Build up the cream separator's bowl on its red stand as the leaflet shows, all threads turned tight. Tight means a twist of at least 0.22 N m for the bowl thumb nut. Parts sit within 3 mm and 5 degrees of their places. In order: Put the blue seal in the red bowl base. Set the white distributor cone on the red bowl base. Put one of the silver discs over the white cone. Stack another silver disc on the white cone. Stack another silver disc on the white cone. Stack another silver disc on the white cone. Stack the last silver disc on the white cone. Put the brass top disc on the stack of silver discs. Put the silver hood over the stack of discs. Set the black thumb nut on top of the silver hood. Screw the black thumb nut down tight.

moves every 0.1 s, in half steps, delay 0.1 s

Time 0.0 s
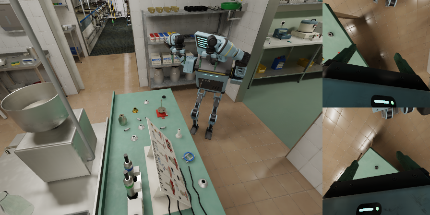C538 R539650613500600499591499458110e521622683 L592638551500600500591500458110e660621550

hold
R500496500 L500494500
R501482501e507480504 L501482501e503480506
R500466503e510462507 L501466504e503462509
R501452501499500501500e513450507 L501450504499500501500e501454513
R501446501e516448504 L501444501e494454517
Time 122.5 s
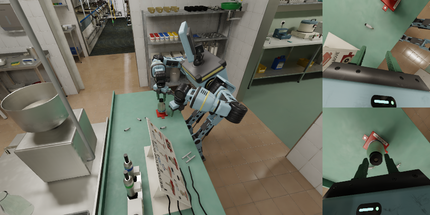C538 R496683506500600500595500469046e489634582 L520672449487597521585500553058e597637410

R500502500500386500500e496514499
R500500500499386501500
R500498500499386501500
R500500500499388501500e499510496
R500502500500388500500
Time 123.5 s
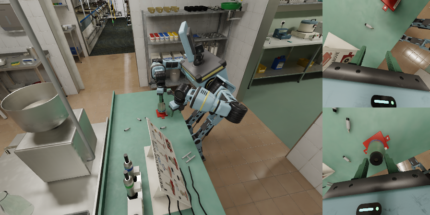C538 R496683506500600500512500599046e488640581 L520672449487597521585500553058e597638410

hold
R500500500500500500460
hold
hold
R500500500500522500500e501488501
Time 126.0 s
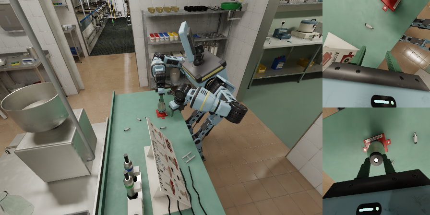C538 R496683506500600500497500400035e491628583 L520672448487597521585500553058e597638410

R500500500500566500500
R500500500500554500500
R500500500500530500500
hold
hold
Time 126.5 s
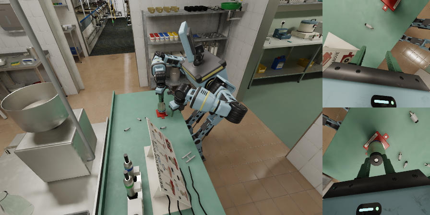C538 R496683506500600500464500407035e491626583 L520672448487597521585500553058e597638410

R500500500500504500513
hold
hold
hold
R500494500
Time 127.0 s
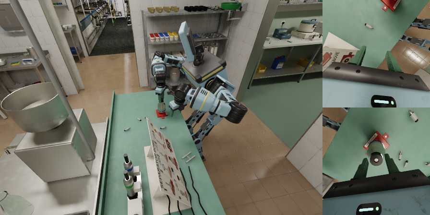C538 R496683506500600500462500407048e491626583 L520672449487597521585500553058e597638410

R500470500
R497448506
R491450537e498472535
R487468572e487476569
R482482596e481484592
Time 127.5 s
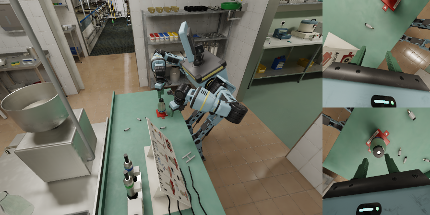C538 R494674513500600500462499407048e491621591 L520672448487597521585500553058e597638410

R481492606e482492602
R481498606e488498602
R482498605
R481496606
R481496606
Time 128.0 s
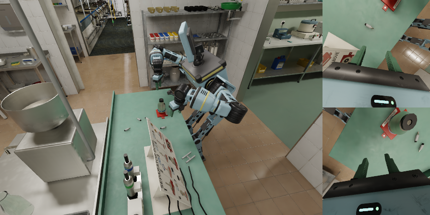C538 R489672544500600499462499407048e488621619 L520672448487597521585500553058e597638410

R481498606503500500500e512510600
R481498600e519508593
R484498583
R490500564
R494498534
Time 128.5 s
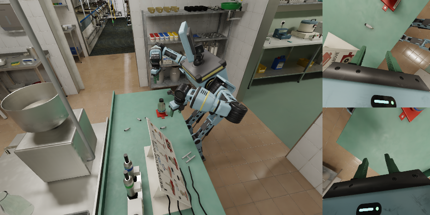C538 R485672565500600500462500407048e492624642 L520672449487597521585500553058e597638410

hold
hold
hold
hold
hold
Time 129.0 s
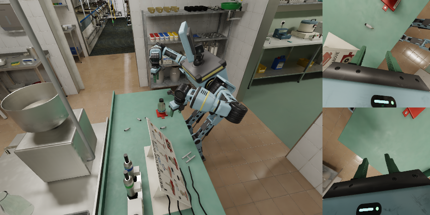C538 R485672567500600500462500407048e493624643 L520672449487597521585500553058e597638410

hold
R500500500
hold
hold
hold
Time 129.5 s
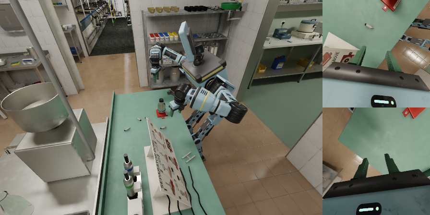C538 R485672567500600500462500407048e493624643 L520672449487597521585500553058e597638410

hold
hold
hold
hold
hold
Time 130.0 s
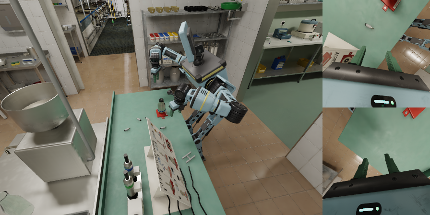C538 R485672567500600500462500407048e493624643 L520672449487597521585500553058e597638410

done
